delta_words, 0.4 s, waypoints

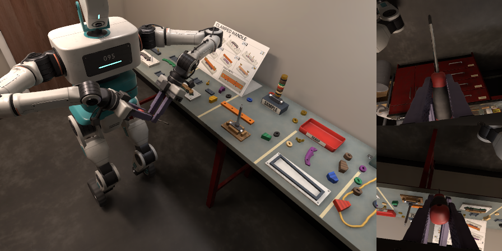R -138 671 746, 55 71 44, -63 0 78, 33. L -115 701 765, -51 75 -41, 63 0 -78, 28. Base. Camera 889, 3 70 72, 100 -5 0

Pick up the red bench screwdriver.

R near 1 tipaway 0 close 33 L left 1 away 1 tipaway 0 close 28 B500500509
